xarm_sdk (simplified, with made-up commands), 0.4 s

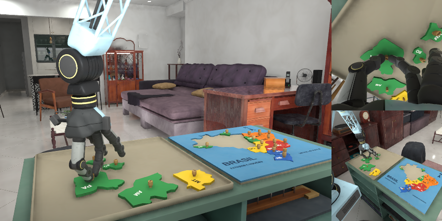R 714 262 41, 3 -5 -100, 50 -86 6, 6, tips 0 -16 175, 30 114 166, 0 13 178, -30 116 164. Base. Camera 102 550 326, 73 -66 -19, -67 -74 -1
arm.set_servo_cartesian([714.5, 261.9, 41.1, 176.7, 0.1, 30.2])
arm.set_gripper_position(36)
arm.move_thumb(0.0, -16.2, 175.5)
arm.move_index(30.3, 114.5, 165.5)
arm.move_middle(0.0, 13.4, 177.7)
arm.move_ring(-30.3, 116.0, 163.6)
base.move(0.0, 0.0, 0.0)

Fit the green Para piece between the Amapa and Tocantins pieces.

arm.set_servo_cartesian([713.4, 247.7, 76.9, 176.7, -0.1, 36.0])
arm.set_gripper_position(0)
arm.move_thumb(0.0, -5.2, 171.5)
arm.move_index(30.3, 104.8, 171.9)
arm.move_middle(0.0, -3.6, 170.7)
arm.move_ring(-30.3, 103.3, 172.1)
